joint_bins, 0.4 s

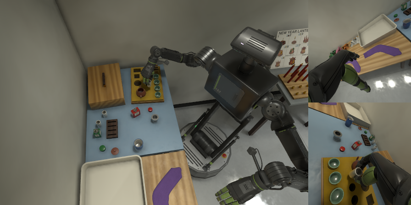R joints -28 31 56 117 71 -88 -38, 258 -482 128, 0 0 -100, 95 30 0, 22, tips 15 27 124, 24 64 126, 6 64 125, -10 42 56, -22 42 51. L joints 47 69 -16 117 78 -91 17, 435 337 344, -1 1 -100, -96 29 1, 96, tips 15 12 123, 21 -106 124, 4 -106 125, -13 -107 122, -28 -104 102. Torso joints 461. Base. Camera 773 257 1236, -33 -43 -84, -80 60 0

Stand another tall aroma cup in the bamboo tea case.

120 137 153 75 146 126 77 19 128 128 128 128 128 128 128 128 128 128 128 128 128 128 128 128 128 128 128 128 128 128 255 128 128 128 128 128 128 128 128 128 128 128 128 128 128 128 128 128 128 128
